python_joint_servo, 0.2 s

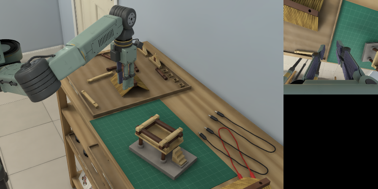R joints 86 111 -71 111 -64 99 16, 602 -181 121, 0 -1 -100, 24 -97 1, 32. Torso joints 590. Base. Camera 159 -1139 779, 39 73 -56, 88 -47 1
arm.servo_j([1.505, 1.945, -1.247, 1.931, -1.111, 1.727, 0.275])
arm.gripper.move(0.032)
torso.move(0.590)
base.move(0.000, 0.000, 0.000)

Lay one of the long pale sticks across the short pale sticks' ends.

arm.servo_j([1.430, 1.949, -1.240, 2.010, -1.086, 1.689, 0.444])
torso.move(0.591)
